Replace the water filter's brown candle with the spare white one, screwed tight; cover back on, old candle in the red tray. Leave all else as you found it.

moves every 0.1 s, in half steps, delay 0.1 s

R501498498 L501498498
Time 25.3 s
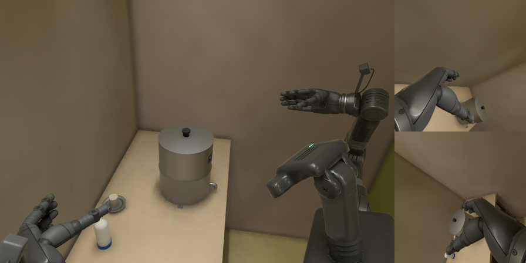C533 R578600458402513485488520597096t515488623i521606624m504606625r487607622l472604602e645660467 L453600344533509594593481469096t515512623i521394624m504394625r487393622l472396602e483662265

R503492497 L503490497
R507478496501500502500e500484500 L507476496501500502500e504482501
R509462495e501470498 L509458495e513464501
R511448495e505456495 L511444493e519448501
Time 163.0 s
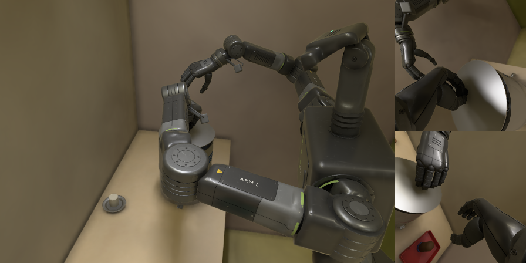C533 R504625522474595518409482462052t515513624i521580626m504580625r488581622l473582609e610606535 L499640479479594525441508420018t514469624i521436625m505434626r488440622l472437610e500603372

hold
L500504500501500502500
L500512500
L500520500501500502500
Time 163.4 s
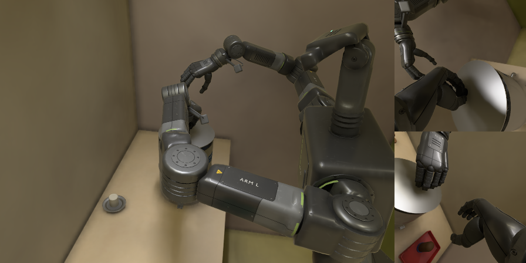C533 R504625522474595518409482462052t515513624i521580626m504580625r488581622l473582609e610606535 L498642479478594525440508420018t514469624i521436625m505434626r488440622l472437610e500604372

L501520498501500502500
R503496497 L501520498
L501516498
hold
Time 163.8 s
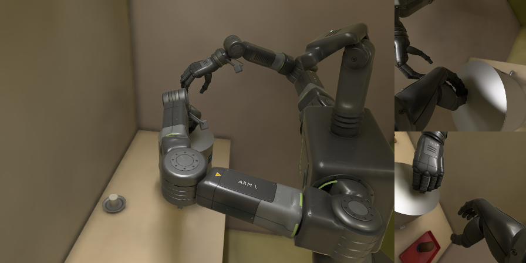C533 R504624522474595518409482462052t515513624i521580626m504580625r488581622l473582609e610606535 L498646479477594526440507420018t514469624i521437625m505434626r488440622l472437610e499606372

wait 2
Lt501492498i499507498
Lt500497499i500502499m500501499
L501502498t500501500i500499500m500499500
Lt500502500i500499500m500498500r500498500l500498500
L501500498t500502500i500498500m500498500r500497500l500497500
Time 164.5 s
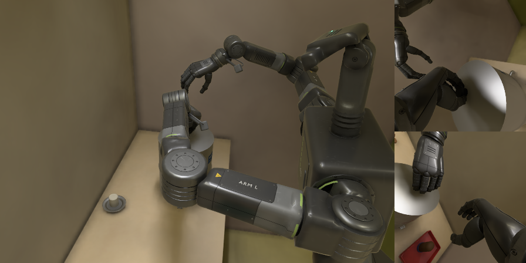C533 R504625522474595518409482462052t515513624i521580626m504580625r488581622l473582609e610606535 L498646479477594526441507420021t513470624i521435625m505433626r488439622l472437610e499606372

Lt501503500i500497500m500497500r500497500l500497500
L501498498t501507500i500494500m500495500r500493500l500493500
Lt501514500i500487500m500490499r500489500l500488500
L501496498t502520500i500485500m500489499r500484500l500486500
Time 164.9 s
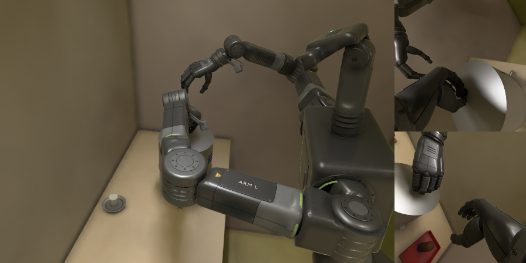C533 R504624522474595518409482462052t515513624i521580626m504580625r488581622l473582609e610606535 L498646479477594525440507420034t514476624i521428625m504426626r488431622l472428610e499606372

L501494496t502518500i500491500m500493500l501489499
L501486498t502512500i500497500
L501476498t500499500
L503460497t499494500i500501500l500499500
